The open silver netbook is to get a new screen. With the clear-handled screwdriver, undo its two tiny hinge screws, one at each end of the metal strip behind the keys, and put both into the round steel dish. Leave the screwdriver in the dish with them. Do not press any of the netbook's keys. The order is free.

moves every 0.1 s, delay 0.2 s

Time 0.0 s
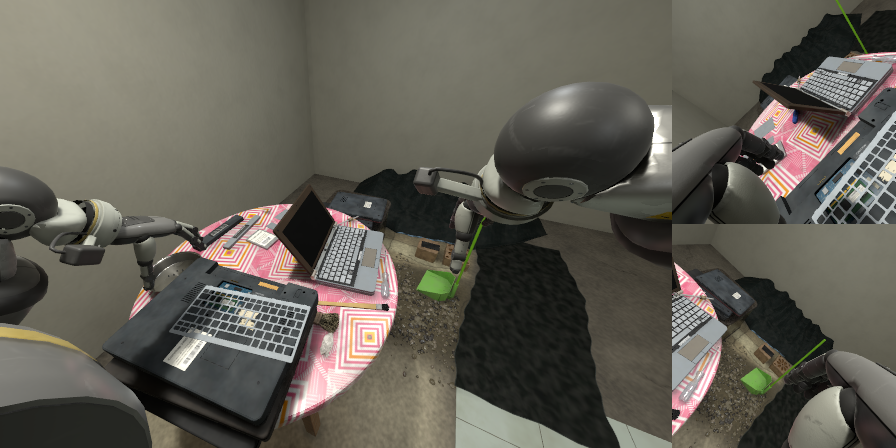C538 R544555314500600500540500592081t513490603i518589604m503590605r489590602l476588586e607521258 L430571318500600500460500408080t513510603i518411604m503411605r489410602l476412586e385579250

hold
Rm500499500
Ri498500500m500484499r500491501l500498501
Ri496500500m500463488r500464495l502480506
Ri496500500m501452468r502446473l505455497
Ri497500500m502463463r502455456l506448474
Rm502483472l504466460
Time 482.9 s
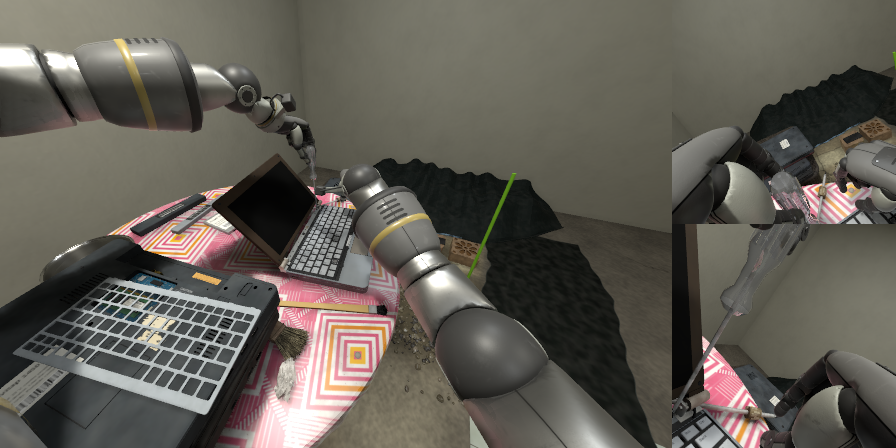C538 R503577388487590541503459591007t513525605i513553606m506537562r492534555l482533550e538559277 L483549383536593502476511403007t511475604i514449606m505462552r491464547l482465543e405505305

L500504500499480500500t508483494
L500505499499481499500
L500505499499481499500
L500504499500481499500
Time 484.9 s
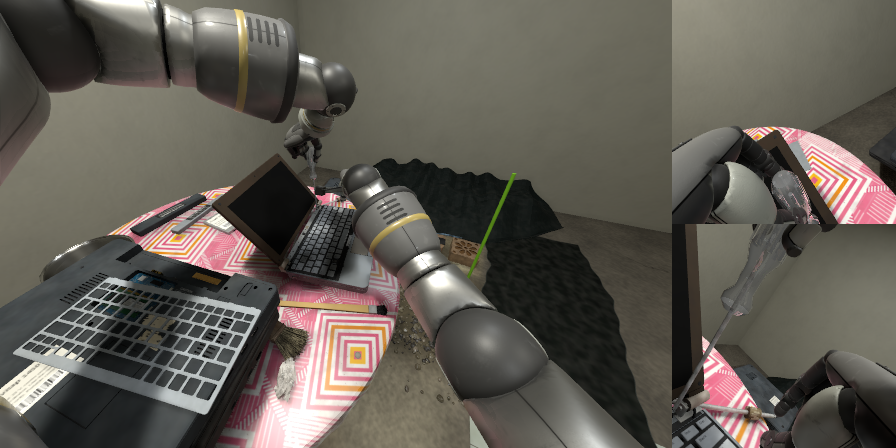C538 R503577388487590541503459591007t513525605i513553606m506537562r492534555l482533550e538559277 L483549383511592537593504462007t513475604i514449605m505462552r491464547l482465543e437494314

L502506500499487500500
hold
L499505500499498500500
hold
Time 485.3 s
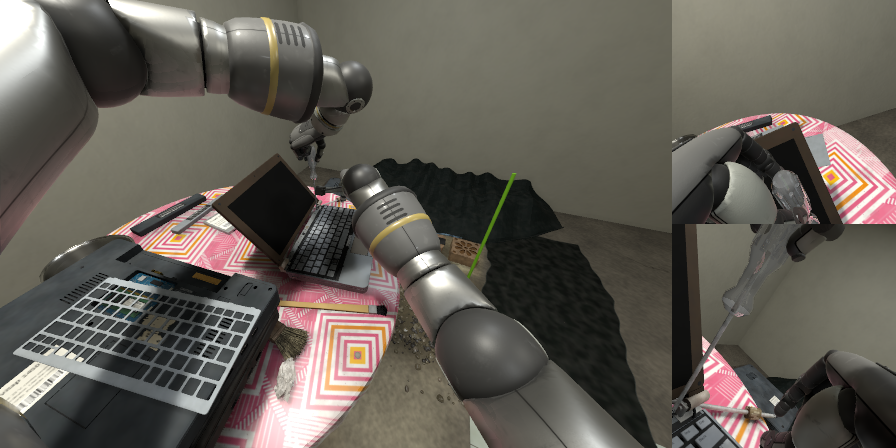C538 R503577388487590541503459591007t513525605i513553606m506537562r492534555l482533550e538559277 L483549382504592538598503483007t514475604i514449605m505462552r491464547l482465543e442499317

Le497513504
hold
hold
hold
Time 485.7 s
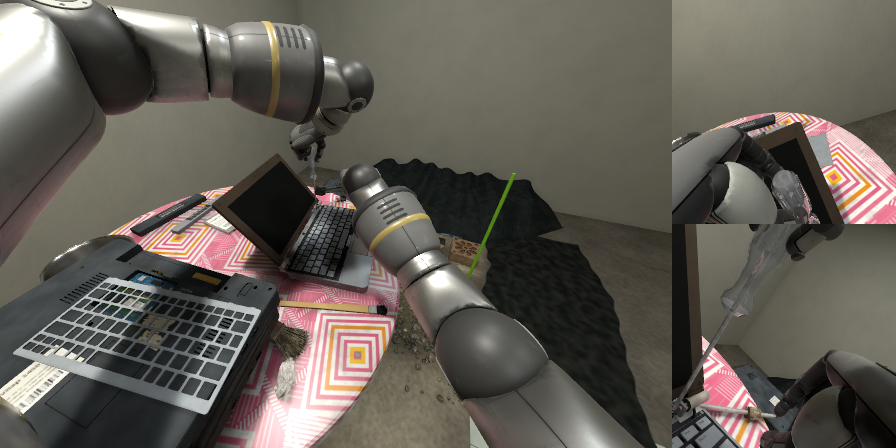C538 R503577388487590541503459591007t513525605i513553606m506537562r492534555l482533550e538559277 L483549382503592538599503483007t514475604i514449605m505462552r491464547l482465543e441502317

hold
hold
hold
hold
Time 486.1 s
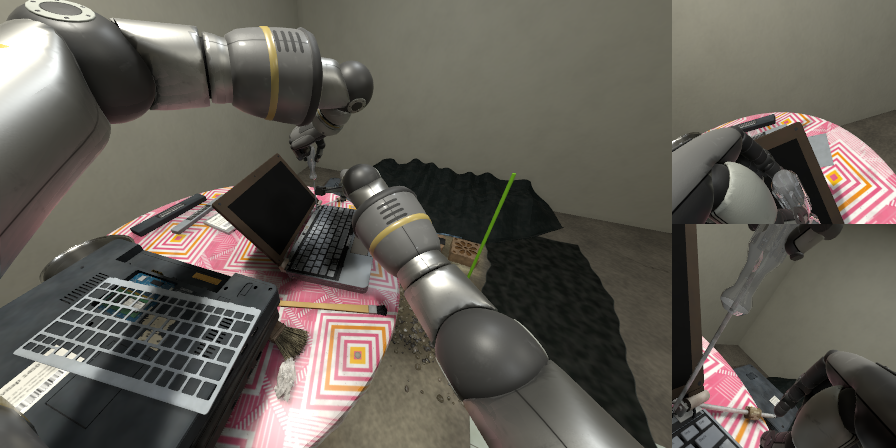C538 R503577388487590541503459591007t513525605i513553606m506537562r492534555l482533550e538559277 L483549382503592538599503483007t514475604i514449605m505462552r491464547l482465543e441502317

hold
hold
L500504501
L500503501499500500500
